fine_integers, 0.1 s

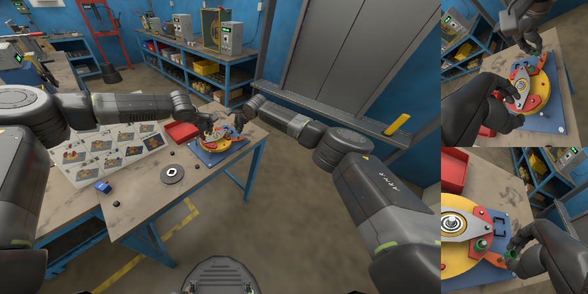R 684 -97 94, 1 1 -100, 98 19 1, 12, tips 15 32 124, 24 59 125, 6 59 125, -10 43 56, -22 42 51. L 569 63 154, 1 -2 -100, -92 38 -1, 27, tips 15 -26 125, 24 -68 126, 6 -68 125, -10 -41 66, -22 -39 59. Base. Head 0 45. Camera 76 0 577, 70 0 -71, 0 -100 0
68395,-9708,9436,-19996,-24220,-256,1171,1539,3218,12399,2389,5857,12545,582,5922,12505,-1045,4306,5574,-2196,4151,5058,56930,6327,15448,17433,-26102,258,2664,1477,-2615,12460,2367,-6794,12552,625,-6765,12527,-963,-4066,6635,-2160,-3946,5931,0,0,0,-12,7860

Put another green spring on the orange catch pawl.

68294,-9790,8920,-19970,-24177,-546,22,1524,4530,11997,2233,5211,12250,574,5156,12145,-1067,4335,5559,-2152,4151,5050,56931,6315,15455,17434,-26100,263,2672,1491,-2604,12463,2371,-6798,12550,622,-6737,12527,-963,-4069,6650,-2137,-3939,5870,3,-4,-2,-14,7860
